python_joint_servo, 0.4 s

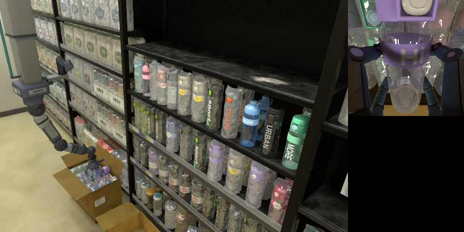R joints 2 13 52 0 -65 135, 339 -8 332, 1 0 -100, -72 -69 0, 93, tips 0 -56 147, 53 4 147, 3 53 147, -53 -3 147. Torso joints 121. Base. Camera -550 -1759 1768, 66 62 -42, 70 -72 2
arm.servo_j([0.027, 0.229, 0.911, -0.002, -1.135, 2.350])
arm.gripper.move(0.093)
arm.move_thumb(0.000, -0.056, 0.147)
arm.move_index(0.053, 0.004, 0.147)
arm.move_middle(0.003, 0.053, 0.147)
arm.move_ring(-0.053, -0.003, 0.147)
torso.move(0.121)
base.move(0.000, 0.000, 0.000)

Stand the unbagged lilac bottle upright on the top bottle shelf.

arm.servo_j([0.027, 0.239, 0.877, -0.003, -1.110, 2.351])
arm.gripper.move(0.078)
arm.move_thumb(0.000, -0.037, 0.144)
arm.move_index(0.027, -0.008, 0.142)
arm.move_middle(-0.004, 0.028, 0.142)
arm.move_ring(-0.028, 0.005, 0.142)
torso.move(0.138)
